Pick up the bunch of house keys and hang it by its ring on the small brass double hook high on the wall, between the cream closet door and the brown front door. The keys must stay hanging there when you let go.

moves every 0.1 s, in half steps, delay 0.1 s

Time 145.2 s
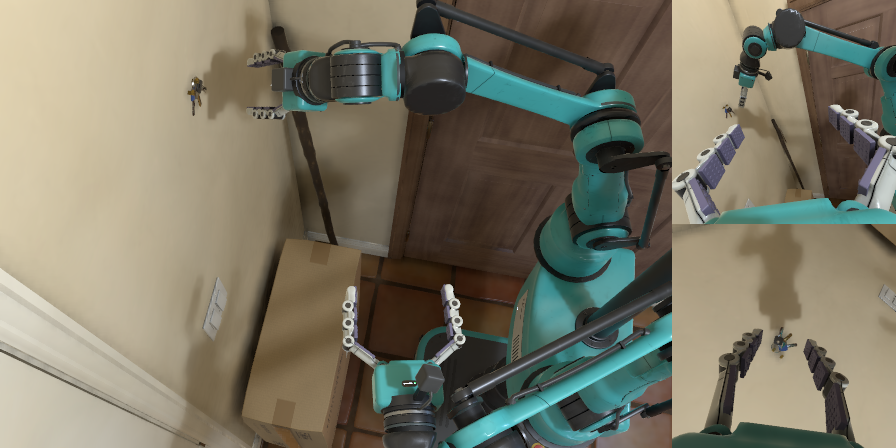C566 R468725410438567541497550413064e604722390 L518716323496507600600505504116e616720307

hold
hold
hold
hold
hold
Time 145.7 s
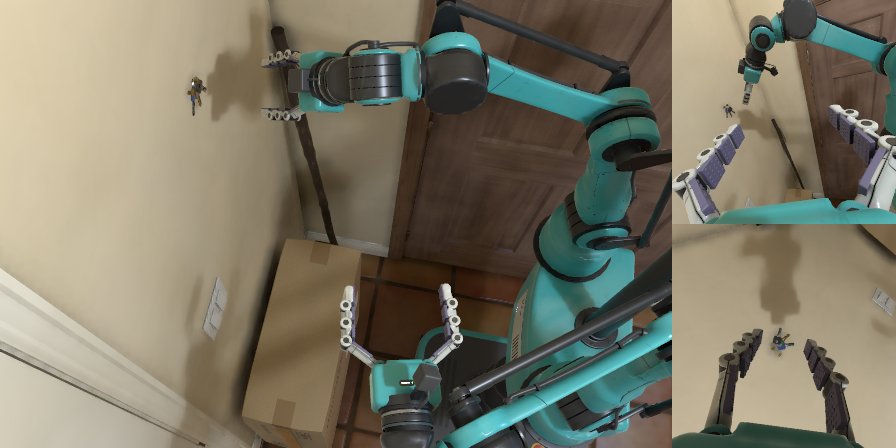C566 R471724409439568541497550413064e606722389 L517716323496507600600504504116e616720307

hold
hold
R506496502
hold
hold
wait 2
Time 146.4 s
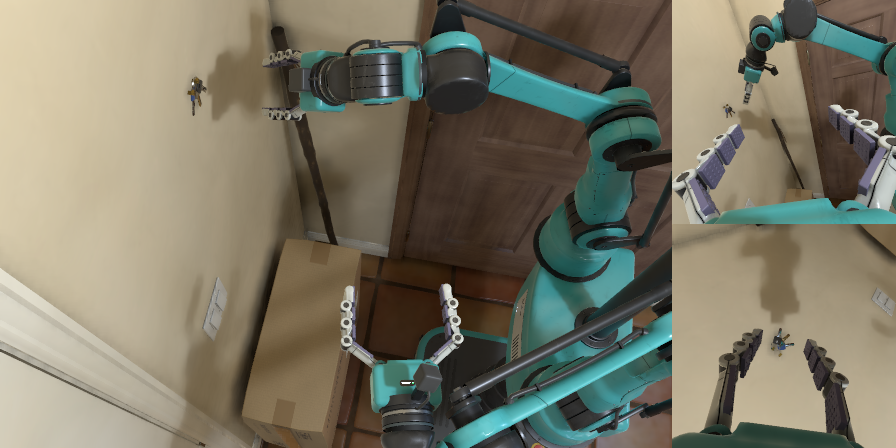C566 R471724409439568541497550413064e606722389 L518716323496507600600505504116e616720307

hold
hold
hold
hold
hold
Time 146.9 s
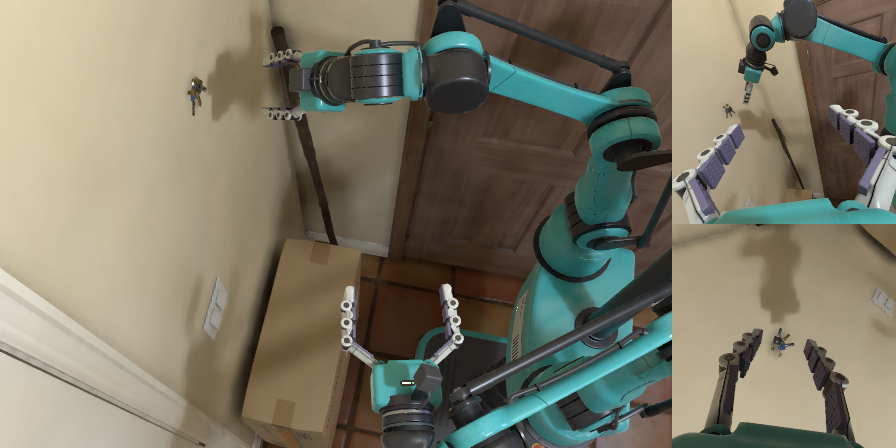C566 R471724409439568541497550413064e606722389 L518716323496507600600505504116e616720307

hold
hold
hold
hold
hold
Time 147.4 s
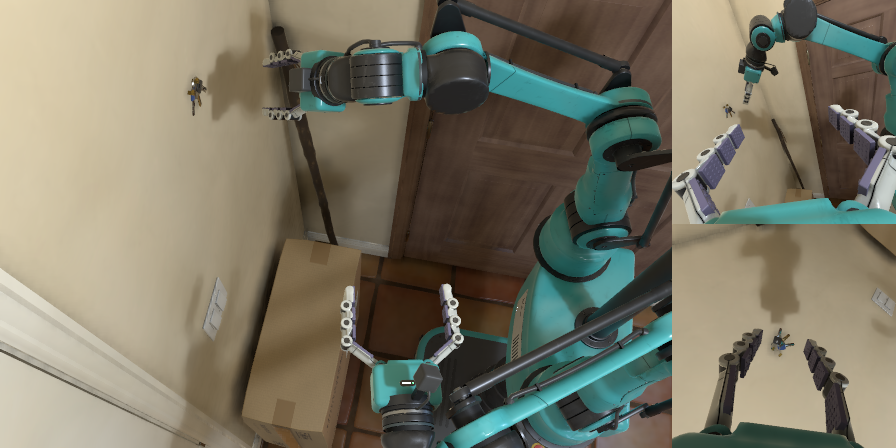C566 R471724409439568541497550413064e606722389 L518716323496507600600505504116e616720307

done
